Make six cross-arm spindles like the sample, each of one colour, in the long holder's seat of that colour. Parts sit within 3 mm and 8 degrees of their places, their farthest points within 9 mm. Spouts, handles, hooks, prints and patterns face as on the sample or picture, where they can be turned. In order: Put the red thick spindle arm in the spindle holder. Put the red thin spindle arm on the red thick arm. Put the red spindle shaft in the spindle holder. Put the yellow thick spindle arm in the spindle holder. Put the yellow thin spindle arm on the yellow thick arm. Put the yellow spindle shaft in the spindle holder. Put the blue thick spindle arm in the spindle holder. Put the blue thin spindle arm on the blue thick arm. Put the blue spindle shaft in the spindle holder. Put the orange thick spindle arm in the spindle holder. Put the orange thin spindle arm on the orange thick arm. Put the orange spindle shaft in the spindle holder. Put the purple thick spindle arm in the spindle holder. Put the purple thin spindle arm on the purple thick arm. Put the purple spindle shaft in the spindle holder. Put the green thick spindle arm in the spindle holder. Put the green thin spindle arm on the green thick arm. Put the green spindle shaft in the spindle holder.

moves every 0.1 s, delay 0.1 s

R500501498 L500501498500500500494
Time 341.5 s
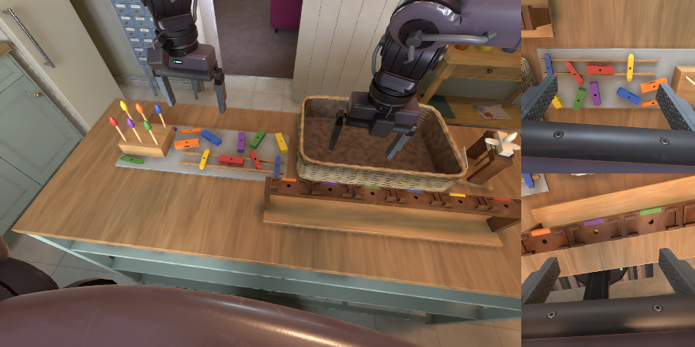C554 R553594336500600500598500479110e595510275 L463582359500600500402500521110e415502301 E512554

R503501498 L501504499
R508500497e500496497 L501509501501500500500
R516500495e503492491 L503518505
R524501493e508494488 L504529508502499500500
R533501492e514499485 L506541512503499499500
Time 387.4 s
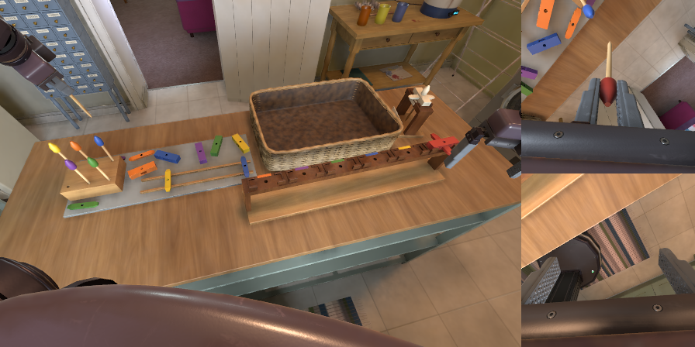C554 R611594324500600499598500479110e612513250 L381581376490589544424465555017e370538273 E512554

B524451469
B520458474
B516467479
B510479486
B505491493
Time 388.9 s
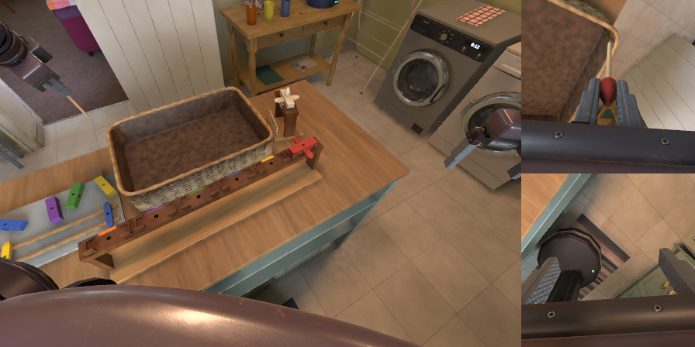C554 R611594322500600500598500479110e613513247 L380581374491589544424465555017e371539271 E512554

B518476482
B510487490
hold
hold
hold
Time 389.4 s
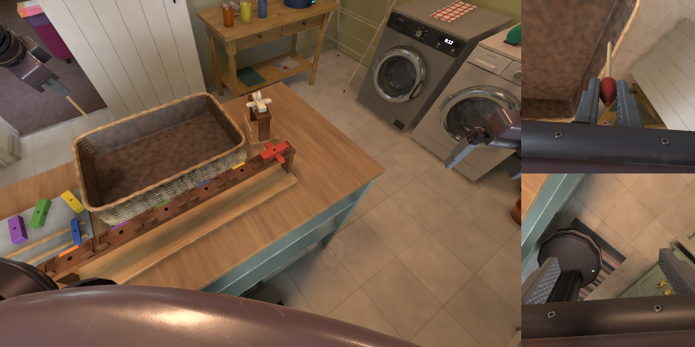C554 R610594322500600500598500479110e615513248 L380581374490589544424465554017e373540274 E512554

hold
hold
hold
hold
hold
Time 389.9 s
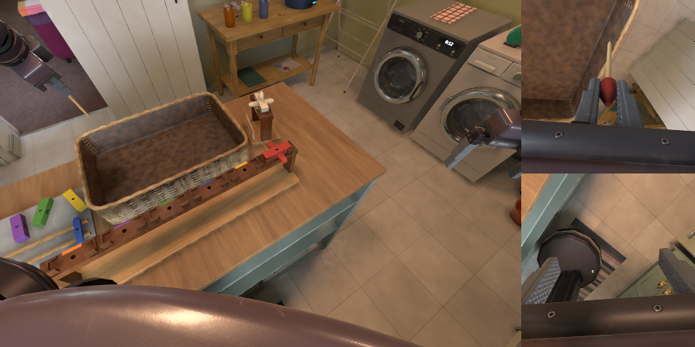C554 R611594323500600500598500479110e616513248 L381581375491589544424465555017e374539274 E512554

hold
hold
E507500
E529500
E558500
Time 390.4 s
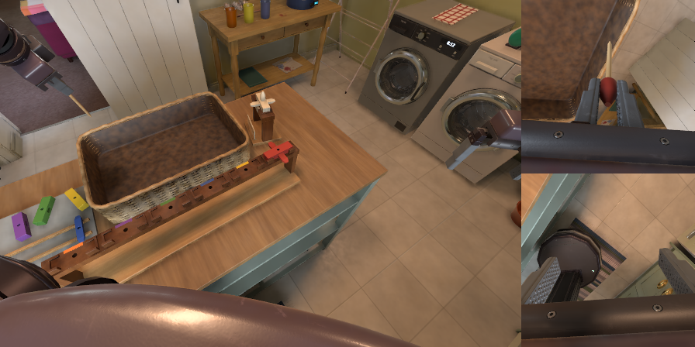C554 R612593321500600500597500477110e617513247 L383581377492589544425465556017e375540276 E513554

E581500
E585500
E566500
hold
hold
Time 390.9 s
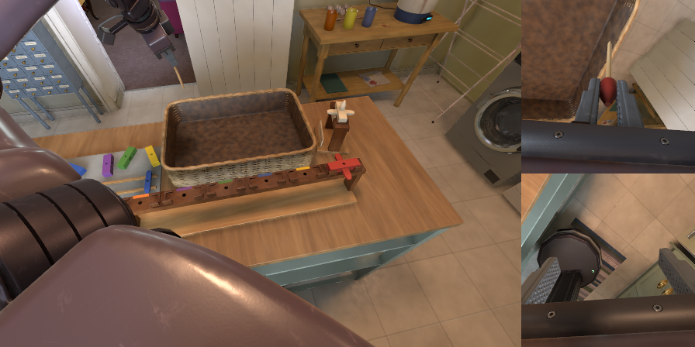C554 R636593273500600500582500443110e613513202 L443581409508589544450465580017e399539319 E534554

hold
hold
hold
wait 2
L506500496
L513501493499500500500
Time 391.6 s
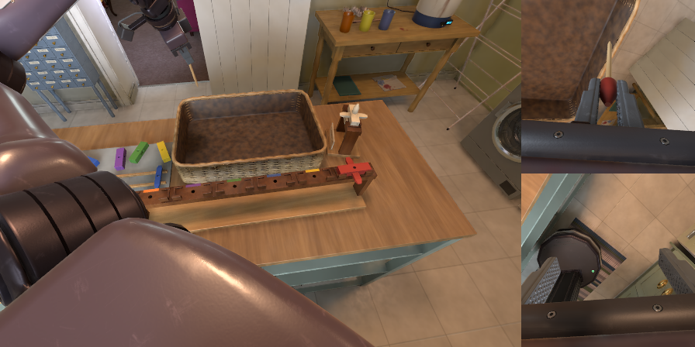C554 R637593268500600500580500440110e612513198 L449581411510589544453465581017e402539322 E536554

L524501487498500500500
L535502483497499500500
L545502479496499500500
L553503476495499499500
L556504474495499499500e531472515
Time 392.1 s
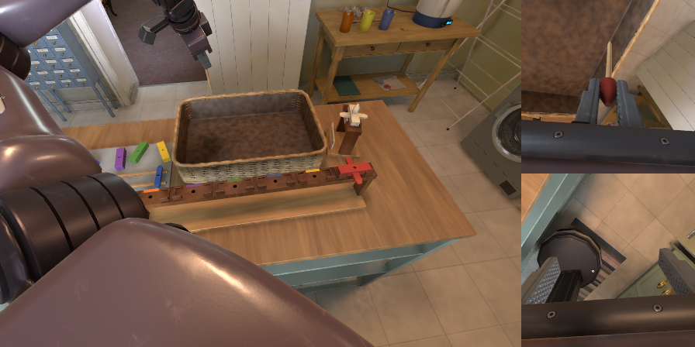C554 R637593268500600500580500440110e612513198 L464582405509591540452469582017e407533325 E536554

L556503474495499499500e535471514
L556503474494498499500
L556503473494498499500
L556503474495499499500
L557503474495499499500e547483510
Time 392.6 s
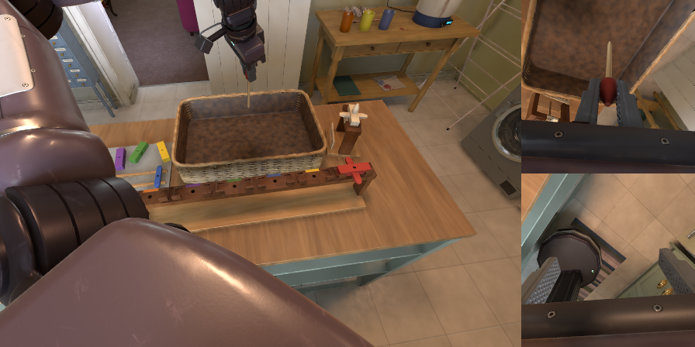C554 R637593268500600500580500440110e611513198 L495584391509595531449478583017e425521333 E536554

L557503474495499499500e550482507
L556503474495498499500e550487505
L556504473495498498500e551487501
L554504472495499498500e551489497
L552504468495499499500e549496497
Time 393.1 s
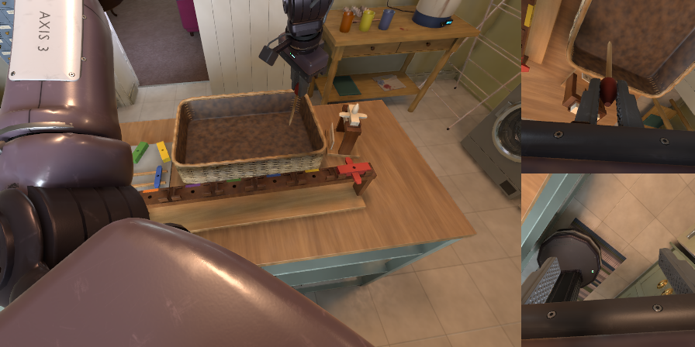C554 R637593268500600500580500440110e611513198 L526586378510597522446487583017e450512335 E536554

L551505464495498499500e548501497
L548507462495498499500e544503495
L545507460495498498500e541504493
L539506463496499498500e535500490
L531506469497499499500e530499489
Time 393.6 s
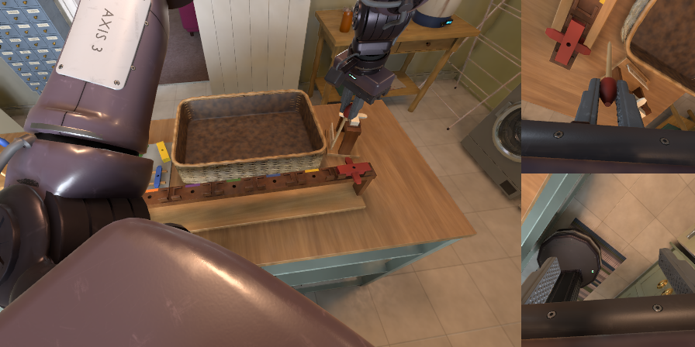C554 R637593268500600500580500440110e611513198 L553589359511599512443496582017e473511333 E536554

L520504479498499499500e522501492
L512503487
L505501494499500499500
hold
hold
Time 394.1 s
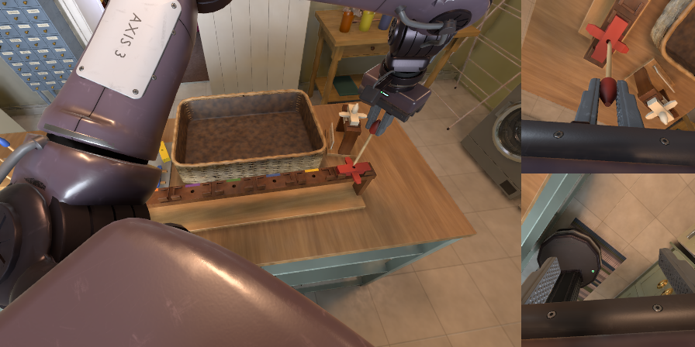C554 R637593268500600500580500440110e611513198 L564591349512599509442500582017e481511330 E536554

hold
L500504498
L501508498501500499500
L501512498
L500514498
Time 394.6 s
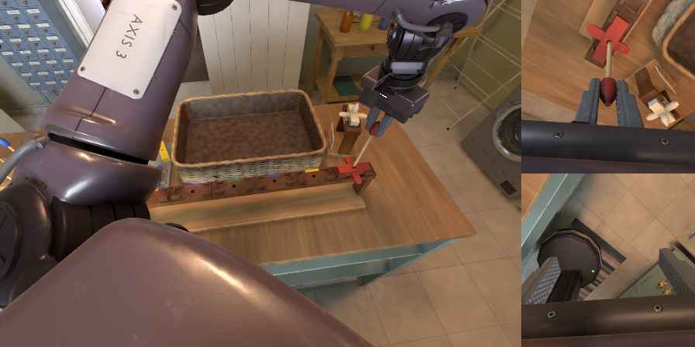C554 R637593268500600500580500440110e611513198 L564592349513599509442500582017e481512330 E536554

L499516498
L499520498
L499528499
L499534499
L499541499e507518506
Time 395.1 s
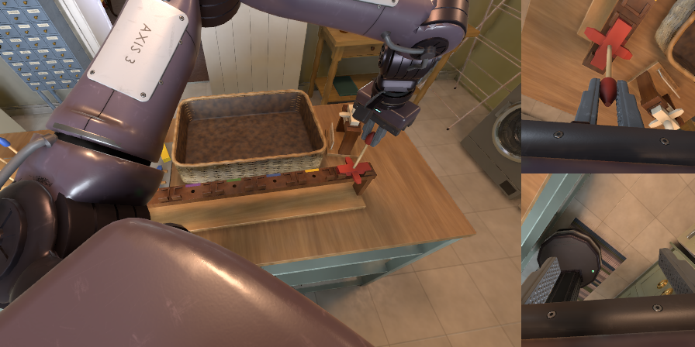C554 R637593269500600500580500440110e611513199 L564601349514599510443500582017e482516333 E536554

L499544499e508519505
L499539498e507520505
L499532498e506517504
L499524499e506512502
L499519498
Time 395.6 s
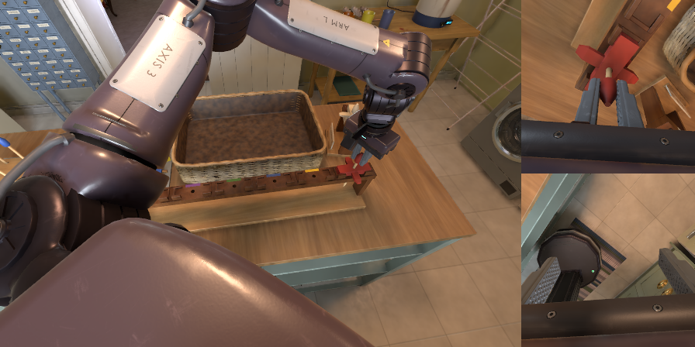C554 R637593269500600500580500440110e611513199 L564619349513599509442500582017e484525335 E536554

L499515498
L499513498
L499509498500500500500
hold
L499507499
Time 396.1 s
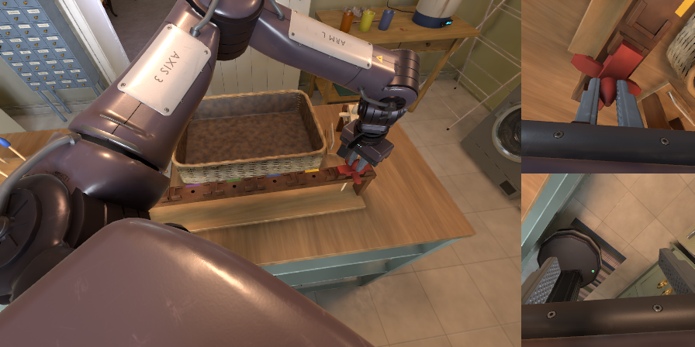C554 R637594269500600500580500440110e611513199 L564624349514599510442500582017e485528336 E536554

hold
hold
L499505498
L499502498
L499500498
L499498498
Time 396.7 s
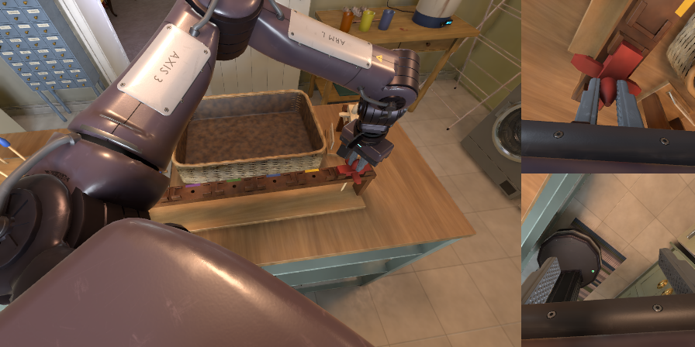C554 R637594269500600500580500440110e611513199 L564624349514599509442500582017e485528336 E536554

L499497498
hold
hold
hold
L500502499
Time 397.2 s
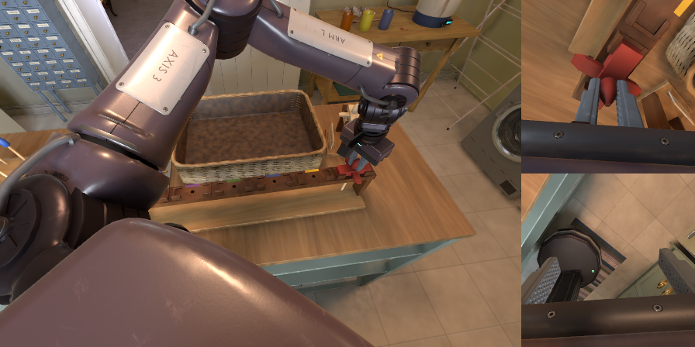C554 R637594268500600500580500440110e611513198 L564623349514599509442500582017e485527336 E536554

L499504499500500500514
hold
hold
hold
L500501498
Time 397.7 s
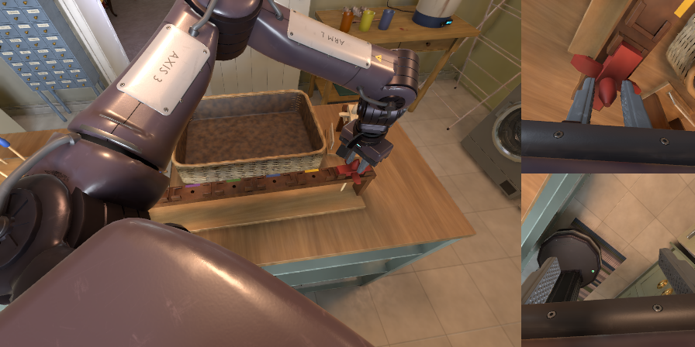C554 R637594268500600500580500440110e611513198 L564624349514599509442500582031e484528336 E536554

hold
hold
hold
L500494499
L500486499
L499476499
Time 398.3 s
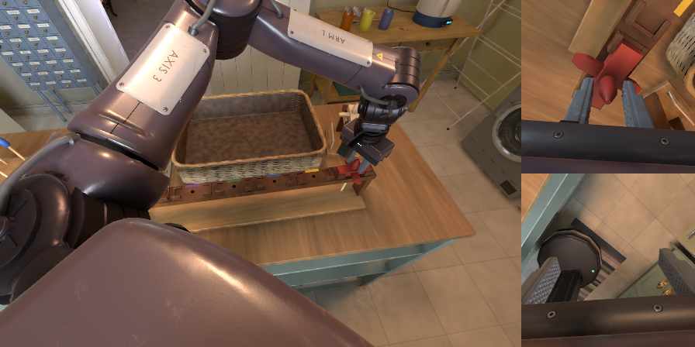C554 R637594268500600500580500440110e611513198 L564623349514599509442500582031e484528336 E536554

L497470501e497484495
L491474507500503500500e494484496
L484484515500506501505
L474494526499510501500
L466499535499513501500
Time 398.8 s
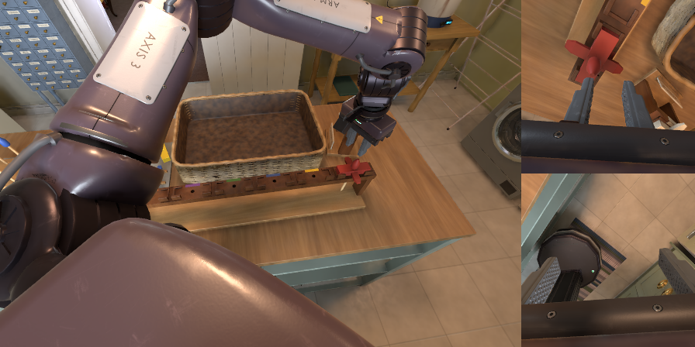C554 R637593268500600500580500440110e611513199 L559610354514599508448500585031e479520335 E536554

L459501540500515501500
L455500540500516502500e473510510
L451500536499517502500e472512509
L447501531499518502500e471510507
L444500525500519502500e468506504
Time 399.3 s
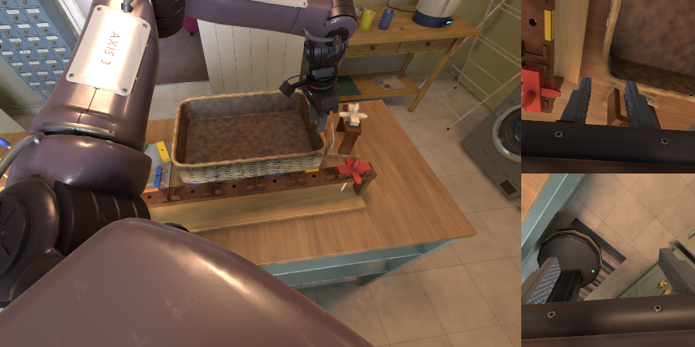C554 R637593268500600500580500440110e611513198 L535610376513599502475501597036e462522340 E536554

L440500520501520502500
L439500516501520502500
L439500515500520503500
L440500515500519503500e475504496
L440500516501519502500
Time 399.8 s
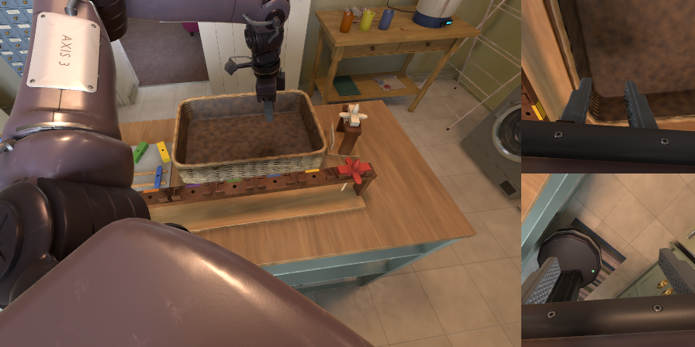C554 R637593268500600500580500440110e611513198 L502610387509600498512501599036e442524340 E536554

L439501516501519502500
L438500515501520502500
L439499515501520503500
L439499516501519503500
L440500516501519502500
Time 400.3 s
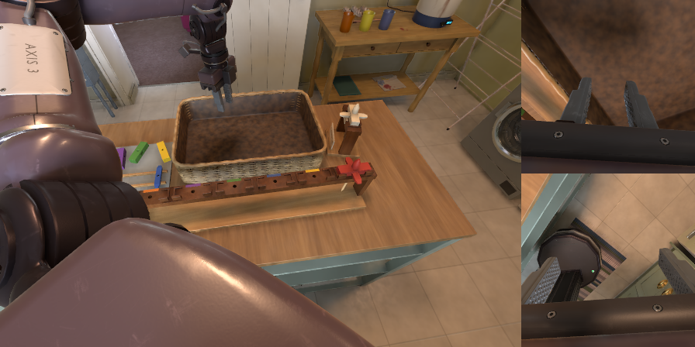C554 R637593268500600500580500440110e611513198 L469610397505600497547500588036e427526336 E536554

L440500516502520502500
L439500516502520502500
L439500515502520502500
L440502514502519502500
L443506512502518502500
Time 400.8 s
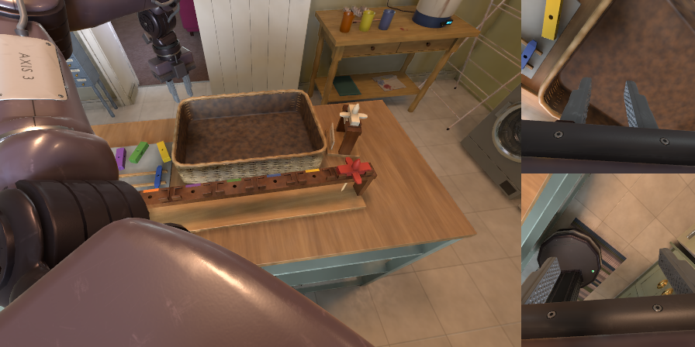C554 R637593268500600500580500440110e611513198 L435610407502600498576500566036e422529334 E536554

L451514505502516501500
L461525497501512501500e497519503
L473539487501508501500e485526497
L482550479501504501500e476528490
L488554474e474527486
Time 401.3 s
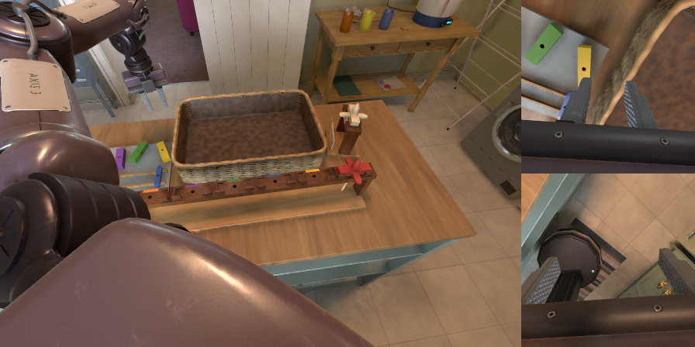C554 R637593268500600500580500440110e611513198 L413624406500600500588500547036e417539334 E536554

L492554473e481523487
L494548476e488518491
L496540480e494513494
L498528485e498508497
L499516491
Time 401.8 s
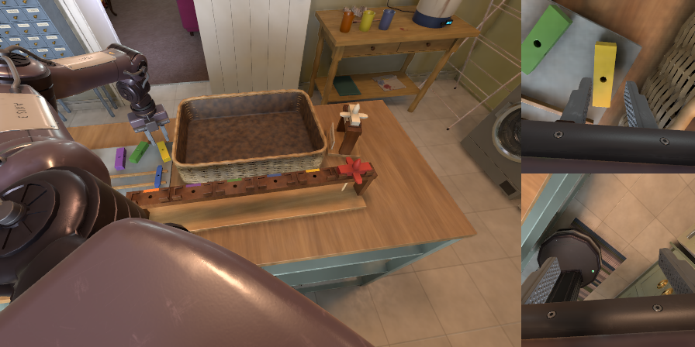C554 R637593268500600500580500440110e612513198 L409650395499600500588501547036e406550326 E536554

L499507495
L500502497
hold
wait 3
L501499499
hold
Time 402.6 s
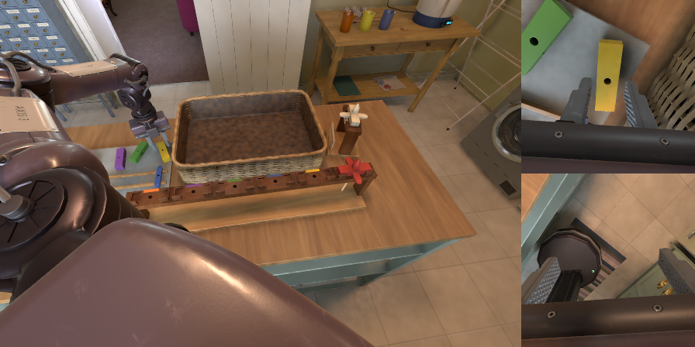C554 R637593268500600500580500440110e612513198 L409653394500600500588500547036e405552326 E536554

hold
hold
L500503498500500500504
L500507498
L499512497
L499514497
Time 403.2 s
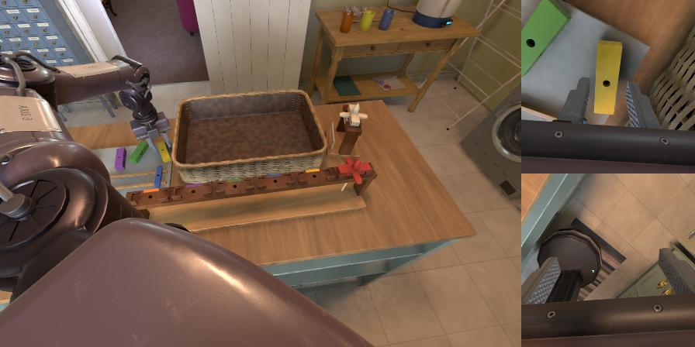C554 R637593268500600500580500440110e612513198 L409655394500600500588500547040e406552326 E536554

L500512498
L500509498
L500505498
hold
hold
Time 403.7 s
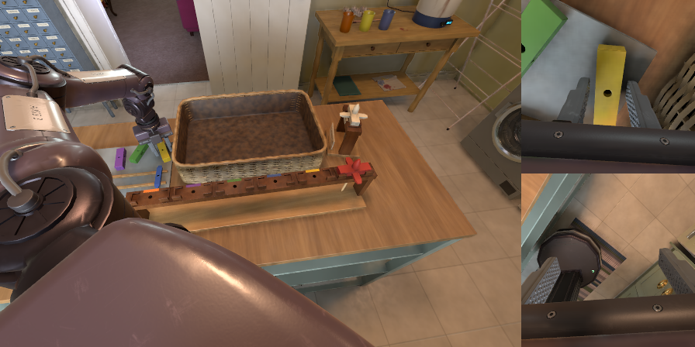C554 R637593268500600500580500440110e612513198 L409660394500600500588500547040e407553328 E536554

L500499498500500500460
hold
L500500498
hold
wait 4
L500494498
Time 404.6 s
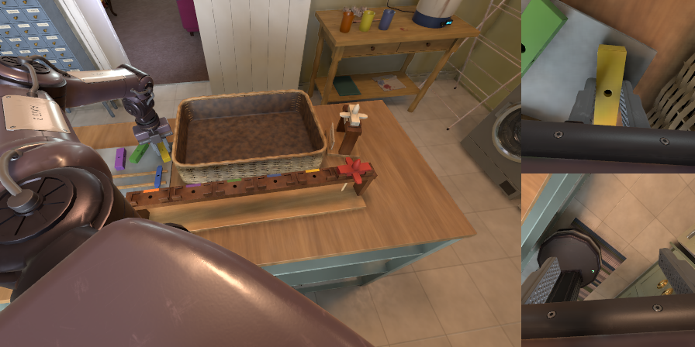C554 R637593268500600500580500440110e612513198 L409660394500600500588500547025e407553328 E536554

L501486498
L502474502
L503462505
L505451509
L508446511
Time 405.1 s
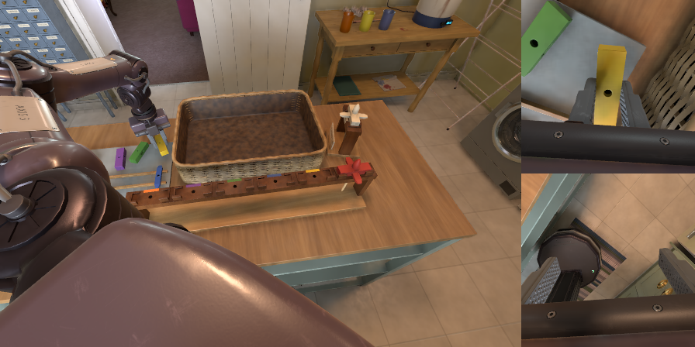C554 R637593268500600500580500440110e612513198 L409649395500600500588500547025e405551326 E536554

L514452507500498500500
L519462503500496500500
Re500499507 L526472497499493500500e508486506
L538480490499490500500e507482504
L549487483500487500500e504486502
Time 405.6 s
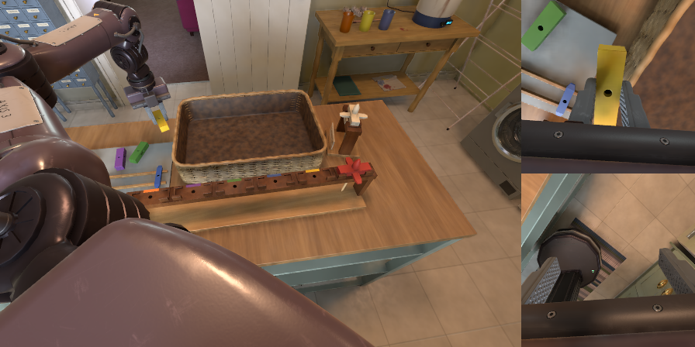C554 R637593268500600500580500440110e612513198 L418626398500600500586500552025e406546327 E536554

L556495478500485499500e505490503
L558499476499484499500e508493506
L558500476499484499500e513492510
L559501476499484499500
L559500476499484498500
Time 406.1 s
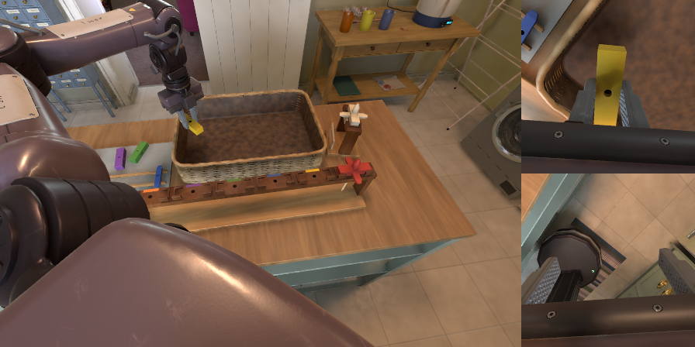C554 R637593268500600500580500440110e612513198 L447623388500600499568500573025e407542328 E536554

L559500476500483498500
L559500476500483499500
L559500476499484499500
L559500476499484499500e536490518
L558500477500484499500e538488516
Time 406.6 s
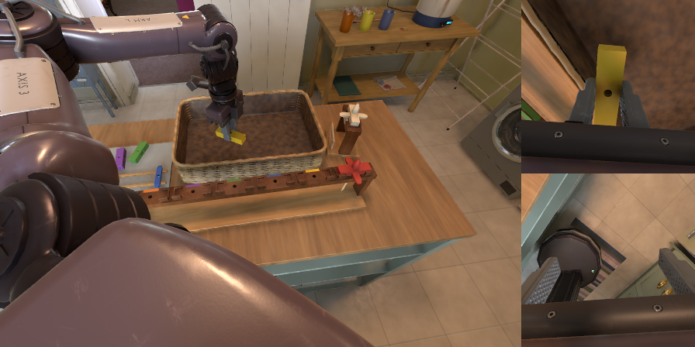C554 R637593268500600500580500440110e611513198 L479623376502600499543500591025e419537335 E536554

L558500476500484499500
L557500474500483499500
L556500472500483498500
L554500469500484498500e544496508
L552500466500484499500
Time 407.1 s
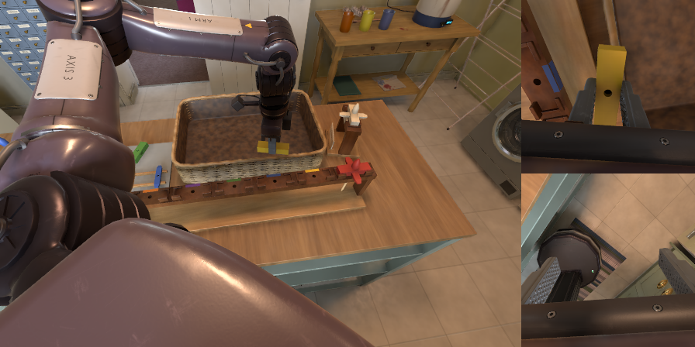C554 R637593268500600500580500440110e611513198 L511623363504600500513500599025e439534342 E536554

L547500466500485499500
L539500469500488499500e538496500
L528500477500491499500e531491497
L518500485500494499500
L509500491500497500500
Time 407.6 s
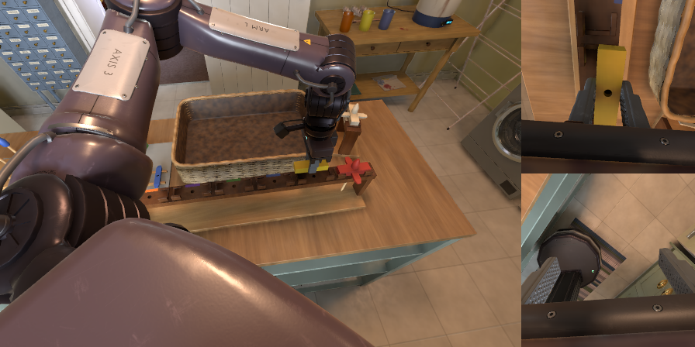C554 R637593268500600500580500440110e611513198 L534623347505600501489500599025e459531343 E536554

L503500495500499500500
hold
hold
hold
hold
L500501499
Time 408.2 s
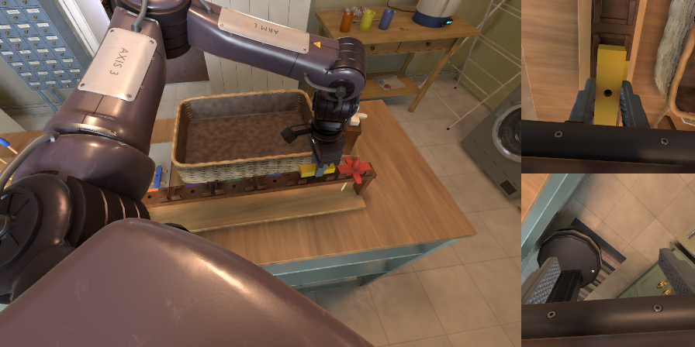C554 R637593268500600500580500440110e611513198 L536623345505600501486500599025e462531343 E536554

hold
L499501499
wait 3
L500503498
L501506498
L501507498
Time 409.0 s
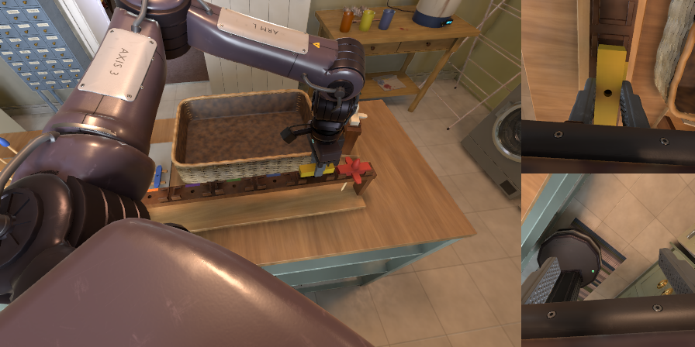C554 R637593268500600500580500440110e611513198 L536623345505600501486500599025e462531343 E536554

L500506498500500499500
L500505497
L500504497
L500503497
L500504497
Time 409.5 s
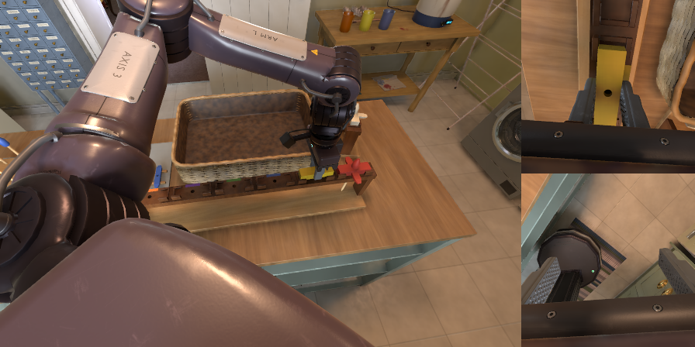C554 R637593268500600500580500440110e611513198 L536626345506600501486500599025e462533344 E536554

L499503497
L498502497500500501500
L498502497500500502500
L498503497499500503500
L499503498499500504500
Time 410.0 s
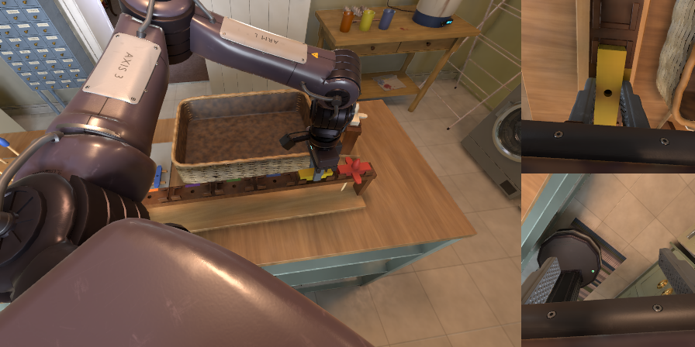C554 R637593268500600500580500440110e611513198 L536627345505600501486500599025e462533343 E536554

L500504498500500504500
L500503498500500502500
hold
hold
L500501498500500500511
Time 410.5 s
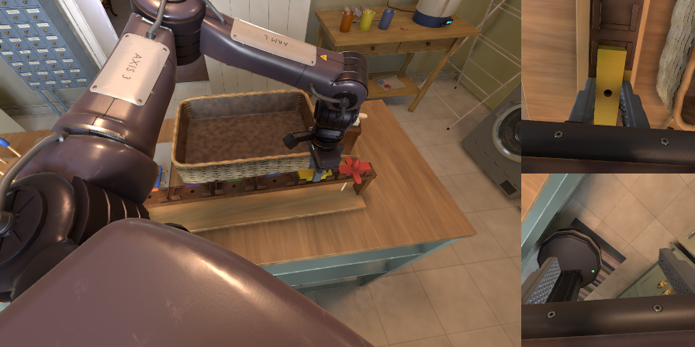C554 R637593268500600500580500440110e611513198 L536628345500600500486500599025e466534343 E536554

hold
hold
hold
hold
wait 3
L500494499
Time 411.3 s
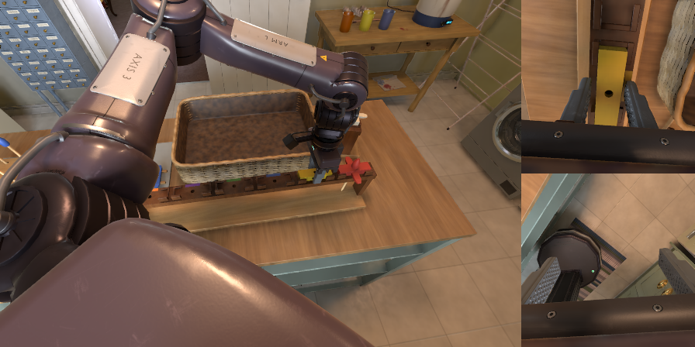C554 R637593268500600500580500440110e611513198 L536629345500600500486500599036e466534343 E536554

L499488499
L495486498500499500500
L488487498500497499496
L477491498501494499500e476494501
L465497499501492498500e464499501
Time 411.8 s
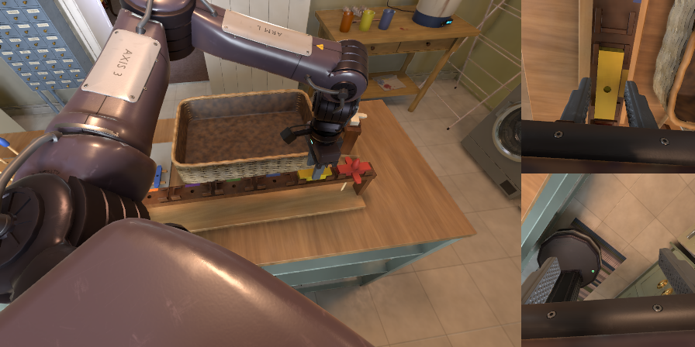C554 R637593268500600500580500440110e611513198 L533623345501600500483500599036e461532343 E536554

L452500499501489498500e450504499
L443501499500487497500e440506493
L440501498501486497500e436510487
L440500498501485497500
L440500499501485498500
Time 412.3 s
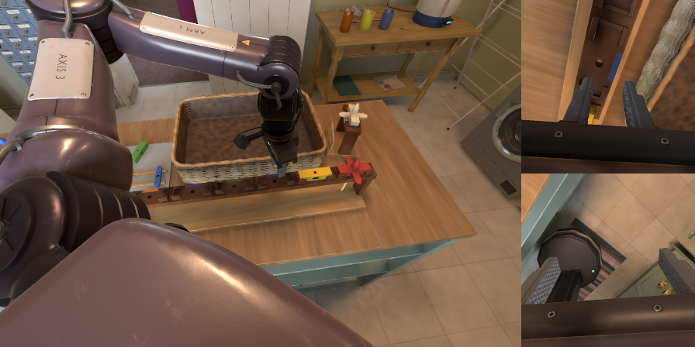C554 R637593268500600500580500440110e611513198 L507622345506600502463500593032e432534340 E536554

L444501499501486498500
L463501498501491499500
L483501499501496500500
L493500499
L494500499500498501500
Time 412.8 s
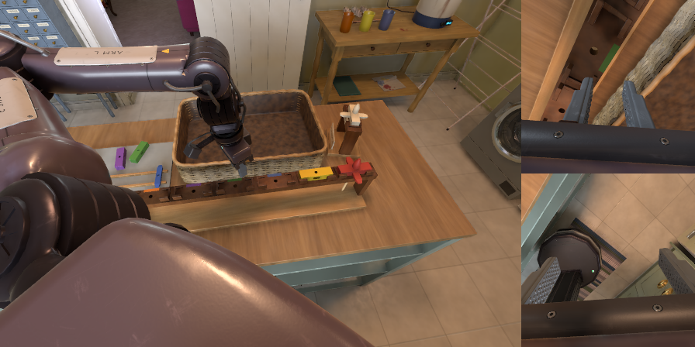C554 R637593269500600500580500440110e612513199 L484622345509599506445500584032e407544327 E536554

L493500499500498500500
L492501499
L492501498501498500500
L493500498
L494500499500498500500
